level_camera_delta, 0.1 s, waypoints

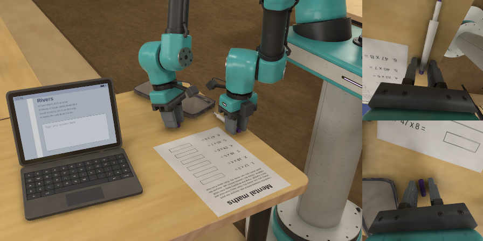R -9 612 1011, 24 96 -16, -52 -1 -85, 27. L 165 618 994, 1 100 1, 84 -1 54, 27. Camera 1271, 1 52 86, 100 -2 0

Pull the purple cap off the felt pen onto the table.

R500485500501500501507 L500485500500499500507
